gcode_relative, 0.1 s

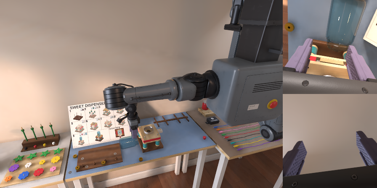R 513 -245 472, 95 7 30, 10 87 -49, 94. L 293 490 133, -1 0 -100, 100 8 -1, 63. Base. Camera -555 608 845, 88 -19 -44, -22 -98 -2

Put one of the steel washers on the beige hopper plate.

T2 G91 G1 X-5.6 Y25.4 Z-8.1 A0.1 B-0.1 C0.0 S30.5
